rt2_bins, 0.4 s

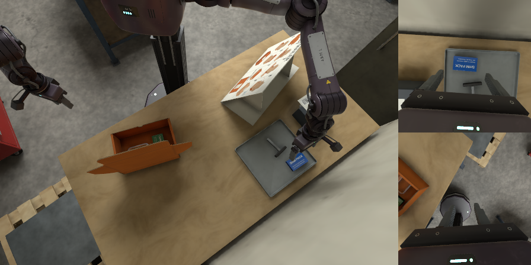R 433 -274 1072, 0 0 -100, -18 -98 0, 45. L 458 676 981, 24 20 -95, 64 -77 0, 100. Base. Camera 713 288 1786, -32 -4 -95, -15 99 1

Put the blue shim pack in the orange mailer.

0 128 128 128 128 128 128 151 130 130 119 128 128 128 23 128 128 128
